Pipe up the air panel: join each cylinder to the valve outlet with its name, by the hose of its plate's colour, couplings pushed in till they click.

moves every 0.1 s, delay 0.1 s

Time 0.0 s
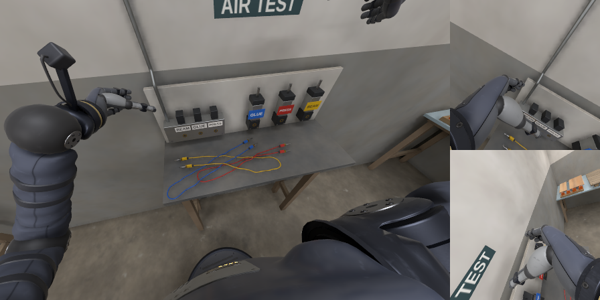C550 R573510370469539587595511529096t515488623i521606624m504606625r487607622l472604602e623514275 L441558342553550569579502439096t515512623i521394624m504394625r487393622l472396602e397599262 E480551

hold
Rm500498500
Ri498500500m500481499r500489501l500498501
Ri496500500m500456485r500458494l502476507
Ri495500500m502445462r502437467l506446496
Rm502460457r503450448l507440468
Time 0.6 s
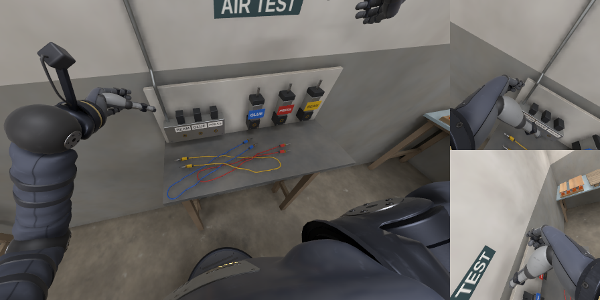C550 R573510370469540587595511529080t515488623i517606624m504560608r488561613l474576609e623514275 L441558342553550569579502439096t515512623i521394624m504394625r487393622l472396602e397599262 E480551

Ri498500500m502483470l505463455
Rl501489465
Rm500499494l500500486
Rt500501500i500499500m500500495r500501495l500501494
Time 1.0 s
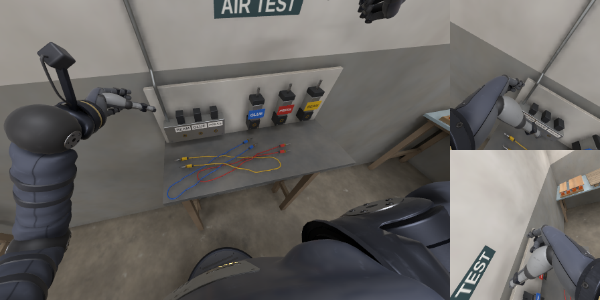C550 R573510370469540587595511529072t515488623i515605624m506543578r490539571l478538563e623514275 L441558342553550569579502439096t515512623i521394624m504394625r487393622l472396602e397599262 E480551

Rt500509501i500491501
R499501500t500514501i500488501
Rt500514499i500485495
Rt500512493i500486489
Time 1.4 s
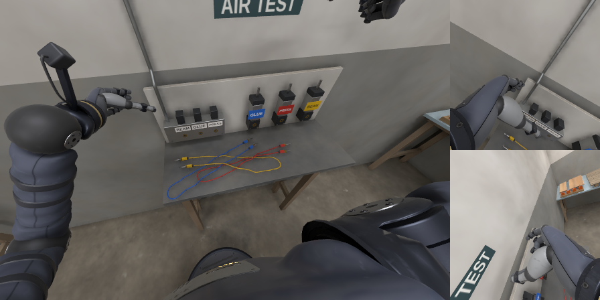C550 R573510370469540587595511529051t515501624i515591624m506543574r490540566l479539560e623514275 L441558342553550569579502439096t515512623i521394624m504394625r487393622l472396602e397599262 E480551

Rt500513485i500486483
R500500499t501510485i501489488
Rt501511489i501490494
Rt501512495i501491499
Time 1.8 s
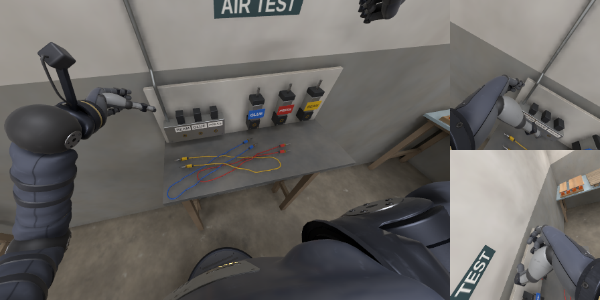C550 R573510370469540587595511529028t516516608i516574608m506543574r490540566l479539560e623514275 L441558342553550569579502439096t515512623i521394624m504394625r487393622l472396602e397599262 E480551

Ri501495500
R498502501500499501500t500502500i500495500
R495508502499498505500t500499500i500497500
R490515503497496510500t500499500e502505502
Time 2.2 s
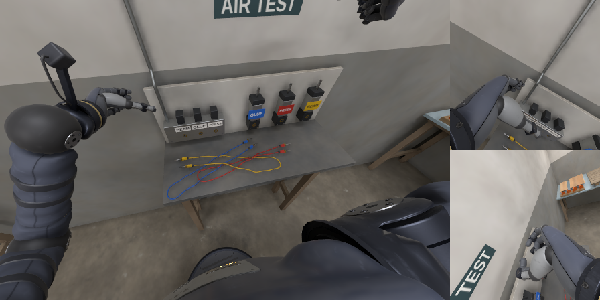C550 R572512370467539586594514530017t517523607i517567608m506543574r490540566l479539560e623515276 L441558342553550569579502439096t515512623i521394624m504394625r487393622l472396602e397599262 E480551

R484521504495494515500t500503500e503507502
R479527504493492520500t500501500e504512504
R473533503491491526500t501504499i501495498m500500499r500500499l500500499e505516506
R467535500489491532500t501502500i500500499m500501500l501500500e506520507
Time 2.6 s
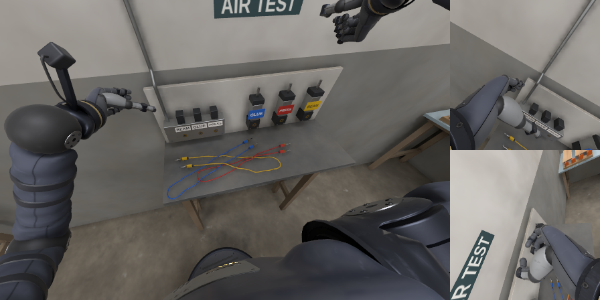C550 R562523372447534577582545537014t517525606i517566607m506543574r490540566l478539560e625520277 L441558342553550569579502439096t515512623i521394624m504394625r487393622l472396602e397599262 E480551

R461535496486491537500t500504499i500497499m500500499l500500499e506523508
R457533492483492543500t500501500i500502501m500500501l500500501e506526508
R454529489479494548500e506529509
R454522486475496552500r500500501e504531510
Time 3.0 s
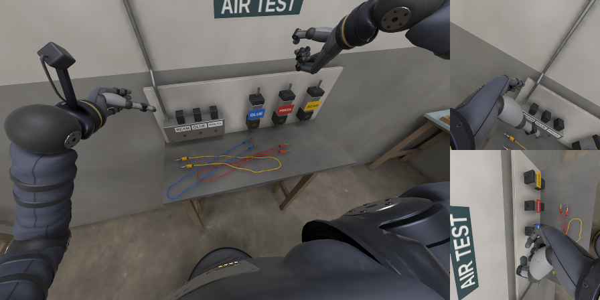C550 R542537368424508565532591526011t517528606i518566608m506543574r490540566l479539560e627530281 L441558342553550569579502439096t515512623i521394624m504394625r487393622l472396602e397599262 E480551

R456515485471498555500e504535509
R460507486466500558500t500499500e502538510
R467501489461502559500l500500499e501539509
R475498494456504560500e499540508
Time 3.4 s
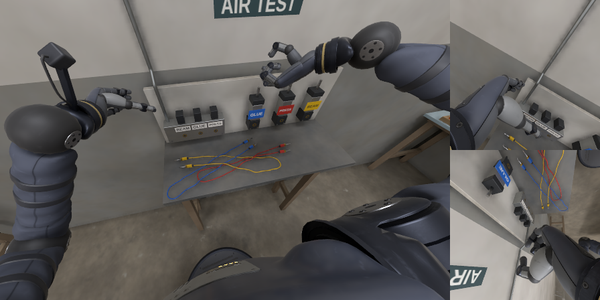C550 R525539363433477571449583478012t517527606i518566608m506543574r490540566l478539560e628545285 L441558342553550569579502439096t515512623i521394624m504394625r487393622l472396602e397599262 E480551

R483498500452505560500e498542507
R491502507449506558500
R497508513447507556500
R500517517445507554500
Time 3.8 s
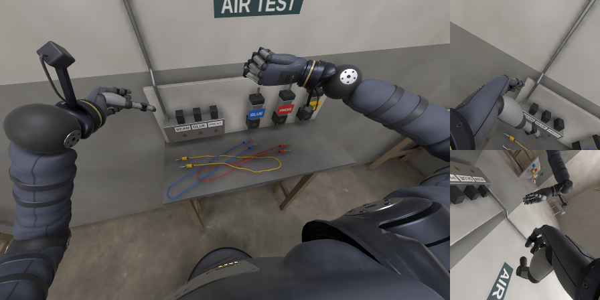C550 R522541367459492591411484458013t517527606i518566608m506543574r490540566l478539559e626561288 L441557342553550569579502439096t515512623i521394624m504394625r487393622l472396602e397598263 E480551

R502529518445507551500
R501539517445508546500
R499548512446508542500
R496553506448509538500
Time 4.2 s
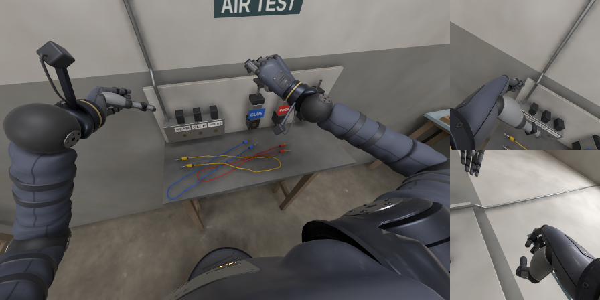C550 R522563374456544578457413525013t517527606i518566608m506543574r490540566l478539559e621578289 L441557342553550569579502439096t515512623i521394624m504394625r487393622l472396602e397598263 E480551

R492557499450509533500
R489557493453508528500e487524500
R487554487457507523500e489518500
R486548483462507518500e489517500
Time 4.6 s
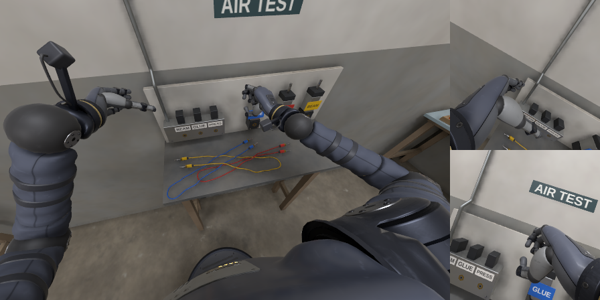C550 R517585370441565548493437577013t517527606i518566608m506543574r490540566l478539559e615590289 L441558342553550569579502439096t515512623i521394624m504394625r487393622l472396602e397599262 E480551

R486541480467506514500
R488534480472505511500
R490527482477503508500
R492519486483502505500
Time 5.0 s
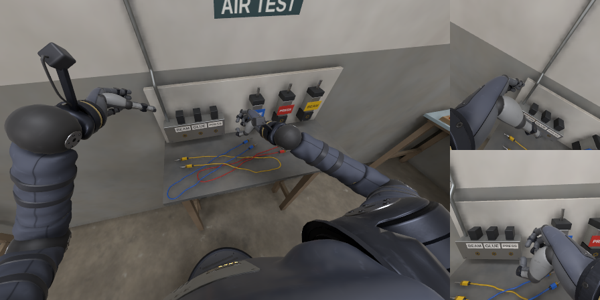C550 R511602360431569523508476597013t517527606i518566608m506543574r490540566l478539559e611597288 L441558342553550569579502439096t515512623i521394624m504394625r487393622l472396602e397599262 E480551

R495512491490502502500
R498505496495501501500
hold
hold
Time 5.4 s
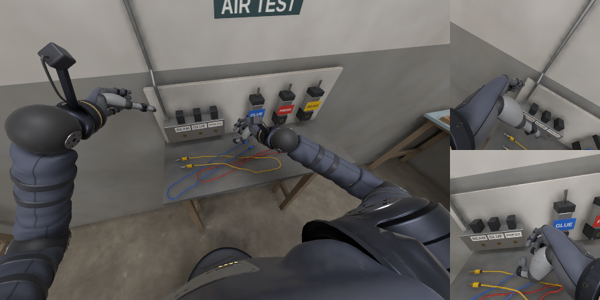C550 R509605357429569517510486599013t517527606i518566608m506543574r490540566l478539559e610598288 L441558342553550569579502439096t515512623i521394624m504394625r487393622l472396602e397599262 E480551

hold
R500500500
B500500504
B500500511
B500500520
L498500499 B500500528
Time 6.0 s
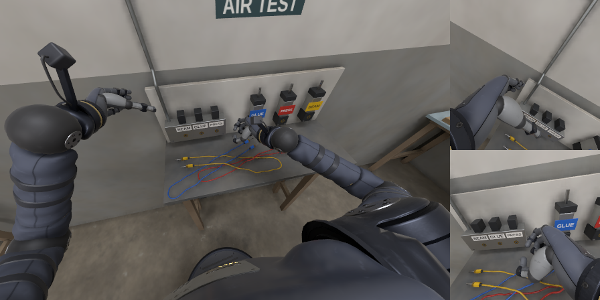C550 R509605357429569517510486599013t517527606i518566608m506543574r490540566l478539559e609598289 L441558342553550569579502439096t515512623i521394624m504394625r487393622l472396602e396599261 E480551

R498500500 B500500536
B500500543
B500500550
B500500555
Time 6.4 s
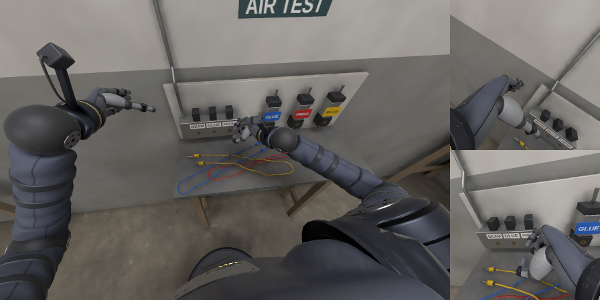C550 R509605357429569517510486599013t517527606i518566608m506543574r490540566l478539559e608599291 L440558342553550569579502439096t515512623i521394624m504394625r487393622l472396602e396599260 E480551

R499499499 B500500561
Re502497502 L499500499 B500500566
B500500571
B500500574
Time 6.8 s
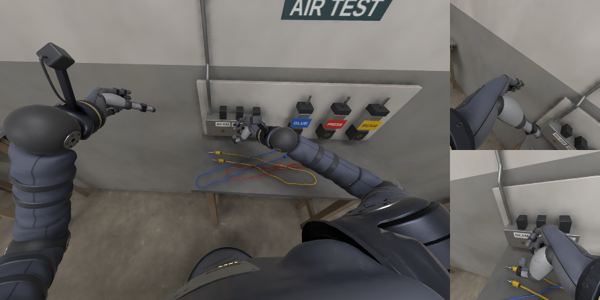C550 R509605357429569517510486599013t517527606i518566608m506543574r490540566l478539559e608598292 L440558342553550569579502439096t515512623i521394624m504394625r487393622l472396602e395599259 E480551

B500500577
R500500500 B500500579
B500500581
B500500582
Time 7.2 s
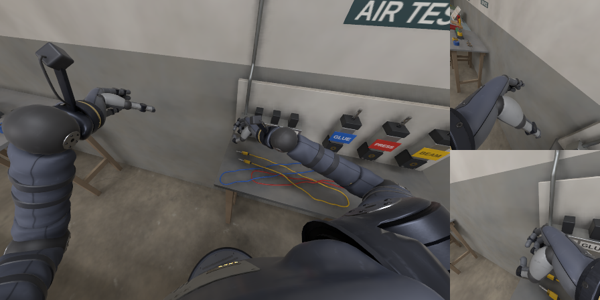C550 R509605357429569517510486599013t517527606i518566608m506543574r490540566l478539559e607598292 L440558342553550569579502439096t515512623i521394624m504394625r487393622l472396602e395599258 E480551

B500500581
B500500580
B500500578
B500500576
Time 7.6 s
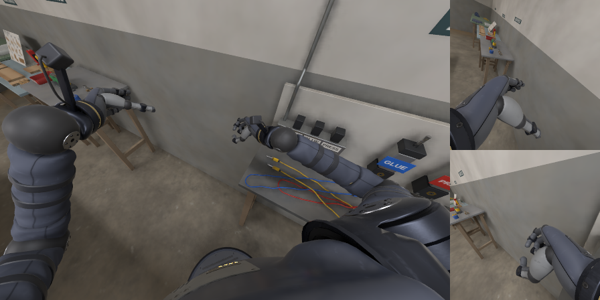C550 R509605357429569517510486599013t517527606i518566608m506543574r490540566l478539559e608598292 L440558342553550569579502439096t515512623i521394624m504394625r487393622l472396602e395599259 E480551

B500500572
B500500568
B500500563
B500500557
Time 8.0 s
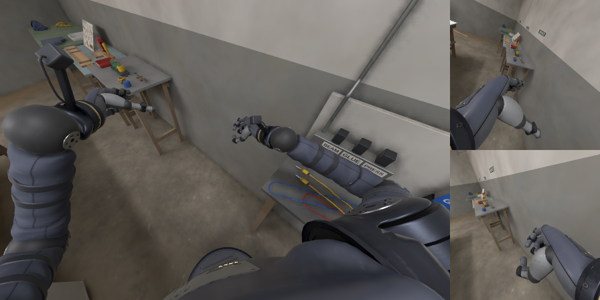C550 R509605357430569517510486599013t517527606i518566608m506543574r490540566l478539559e608598291 L440558342553550569579502439096t515512623i521394624m504394625r487393622l472396602e396599259 E480551

B500500551
B500500544
B500500537
R501500500 B500500530
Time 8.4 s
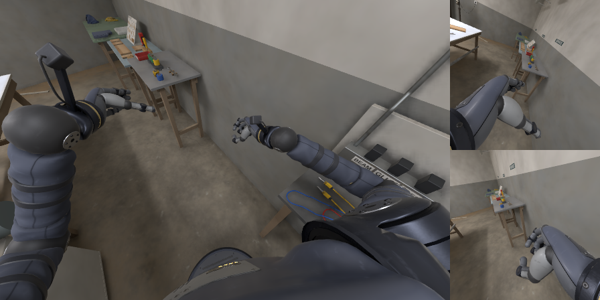C550 R509605357430569517510486599013t517527606i518566608m506543574r490540566l478539559e609598290 L440558342553550569579502439096t515512623i521394624m504394625r487393622l472396602e396599261 E480551

L501499500 B500500523
R502500500 B500500515
L502500501
B495500496
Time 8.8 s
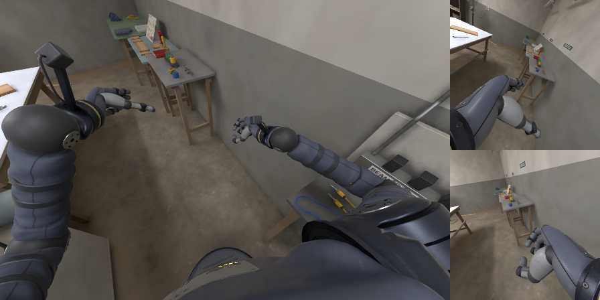C550 R509605358430569517510486599013t517527606i518566608m506543574r490540566l478539559e610597289 L440558342553550569579502439096t515512623i521394624m504394625r487393622l472396602e397599262 E480551

B485500484
B472501472
R503497495 B460501461
R504497494 L504496494 B451502453
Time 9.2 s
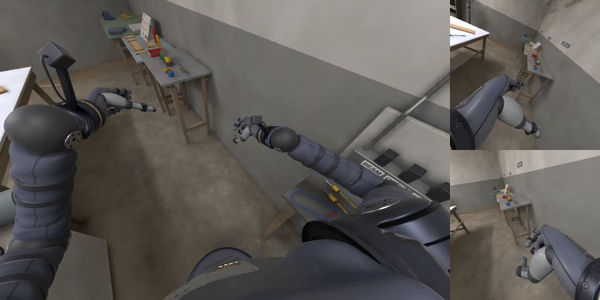C551 R510605357430569517510487599013t517527606i518566608m506543574r490540566l478539559e613597283 L441558342553550569579501439096t515512623i521394624m504394625r487393622l472396602e399598260 E480551

R503498496 B444503446
L501500499 B439503441
B438503442
B439503442
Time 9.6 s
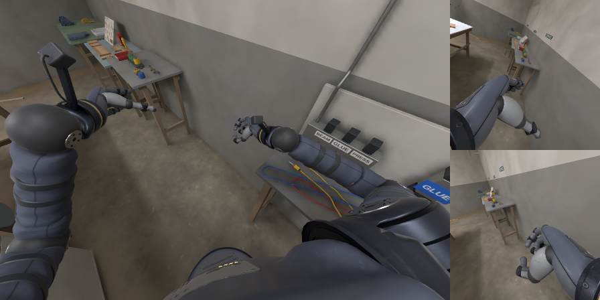C550 R510605357429569517510486599013t517527606i518566608m506543574r490540566l478539559e613597282 L441558342553550569579502439096t515512623i521394624m504394625r487393622l472396602e399599261 E480551

R499499499 B443503445
B449503452
B458502461
R497501502 L497501502 B469501472
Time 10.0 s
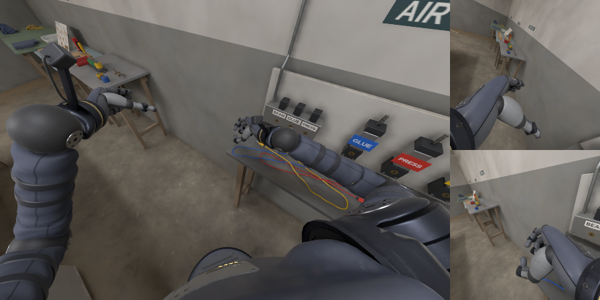C550 R510605358429569517510486598013t517527606i518566608m506543574r490540566l478539559e611597286 L441557343552550569579502439096t515512623i521394624m504394625r487393622l472396602e398599263 E480551

B481501483
R496502503 L496502503
hold
hold
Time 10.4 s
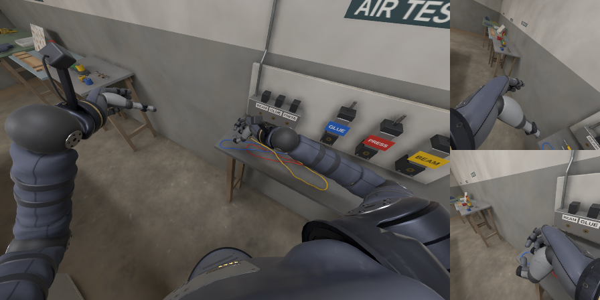C550 R509605357429569517510486598013t517527606i518566608m506543574r490540566l478539559e610597289 L441558342552550569579502439096t515512623i521394624m504394625r487393622l472396602e397599263 E480551

hold
hold
hold
hold
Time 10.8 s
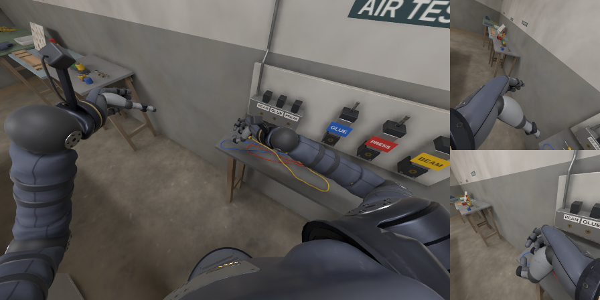C550 R509605357429569517510486599013t517527606i518566608m506543574r490540566l478539559e610597289 L441558342553550569579502439096t515512623i521394624m504394625r487393622l472396602e397599263 E480551

hold
hold
hold
E497499
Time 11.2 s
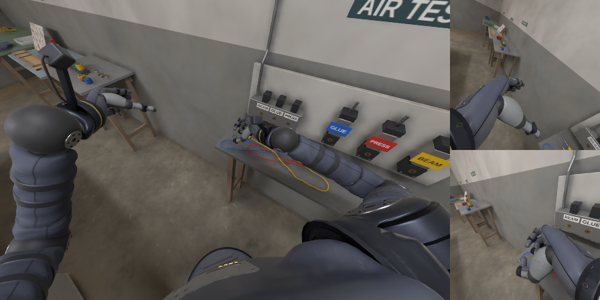C550 R509605357429569517510486599013t517527606i518566608m506543574r490540566l478539559e610597288 L441558342553550569579502439096t515512623i521394624m504394625r487393622l472396602e397599262 E480551

E479495
E449487
E416479
E391473
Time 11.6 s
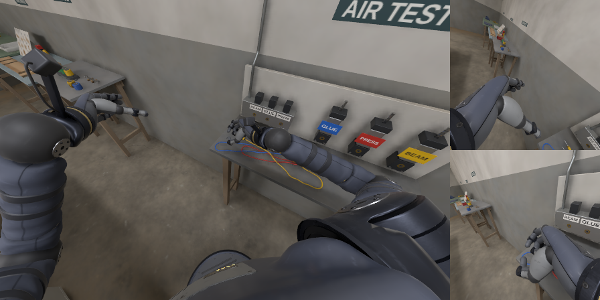C548 R487606356428569504492486599013t517527606i518566608m506543574r490540566l478539559e598598307 L422559329539550577589502454096t515512623i521394624m504394625r487393622l472396602e393600243 E470548

E381470
E388472
E412478
E447487
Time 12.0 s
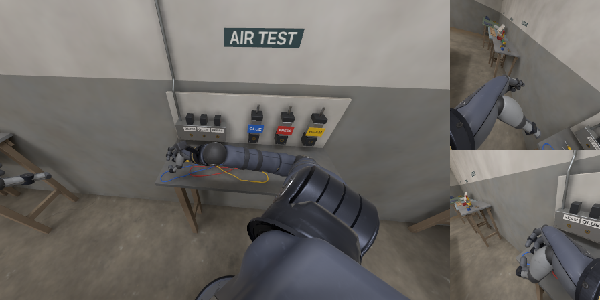C541 R434608337433569473451486586013t517527606i518566608m506543574r490540566l478539559e556601340 L387561285503550587600502496096t515512623i521394624m504394625r487393622l472396602e398602194 E445542

hold
hold
hold
hold
